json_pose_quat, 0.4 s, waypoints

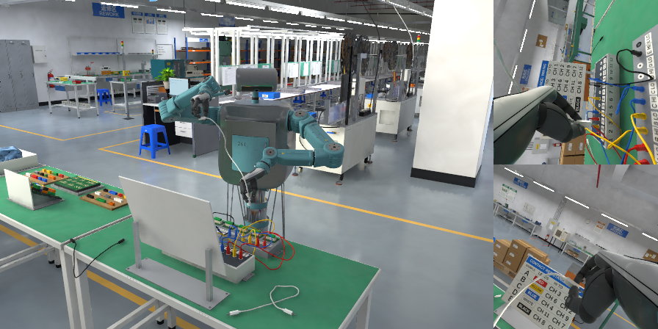R 559 -64 552, 46 21 -86, 88 -21 42, 0, tips 18 36 106, 18 58 108, 6 45 62. L 519 135 223, 53 25 -81, -62 76 -17, 0, tips 12 -38 124, 16 -58 125, 7 -45 63. Base. Camera 1968 633 832, -90 -32 -28, -33 94 1
{"right": {"position": [0.559, -0.064, 0.552], "rotation": [0.072, 0.734, 0.626, 0.254], "gripper": 0.000, "thumb": [0.018, 0.036, 0.106], "index": [0.018, 0.058, 0.108], "middle": [0.006, 0.045, 0.062]}, "left": {"position": [0.519, 0.135, 0.223], "rotation": [0.306, -0.344, 0.887, 0.021], "gripper": 0.000, "thumb": [0.012, -0.038, 0.124], "index": [0.016, -0.058, 0.125], "middle": [0.007, -0.045, 0.063]}, "base": [0.000, 0.000, 0.000]}

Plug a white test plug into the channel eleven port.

{"right": {"position": [0.560, -0.063, 0.553], "rotation": [0.074, 0.734, 0.626, 0.254], "thumb": [0.018, 0.052, 0.095], "index": [0.022, 0.043, 0.098]}, "left": {"rotation": [0.305, -0.342, 0.889, 0.023], "thumb": [0.018, -0.063, 0.113], "index": [0.021, -0.032, 0.114]}, "base": [-0.009, -0.114, 0.000]}
